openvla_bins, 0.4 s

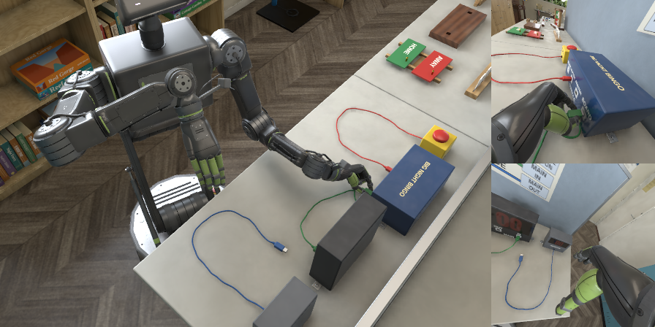R -88 4 1121, -1 61 79, 45 71 -54, 96, tips 15 -12 123, 21 106 124, 4 106 125, -13 107 122, -28 104 102. L 405 91 1489, 60 76 23, -61 63 -48, 3, tips 14 -35 123, 15 -61 125, 6 -45 63, -10 -43 56, -22 -42 51. Base. Camera 1279, 0 -61 -79

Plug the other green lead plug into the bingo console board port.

127 127 128 128 128 128 255 128 128 128 128 128 128 128 128 128 128 128 128 128 128 128 132 134 122 124 131 125 0 127 128 129 127 128 129 128 128 128 128 128 128 128 128 128 128 128 128
